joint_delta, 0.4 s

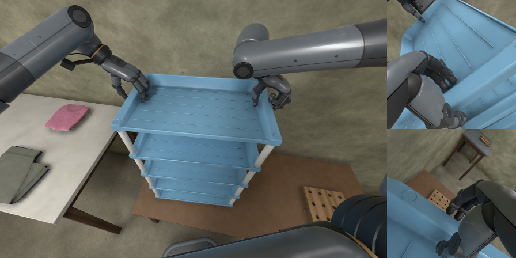R joints 113 82 -111 124 95 -106 162, 482 -329 1233, 2 -2 -100, -28 -96 1, 48, tips 17 13 123, 26 77 125, 6 77 125, -13 42 60. L joints 73 53 -52 81 118 -86 -63, 600 121 1233, 2 -1 -100, 29 96 0, 50, tips 16 -14 123, 27 -81 125, 6 -80 125, -15 -78 121. Torso joints 830. Base. Head -10 50. Camera 126 -13 1580, 63 -11 -77, -17 -98 0

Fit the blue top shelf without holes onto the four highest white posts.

R594507485478554454461513t500495500i501508500m500508500r500498506 L533534527490533445509511t501506500i500495500m500495499r499493499 T501 B500500500
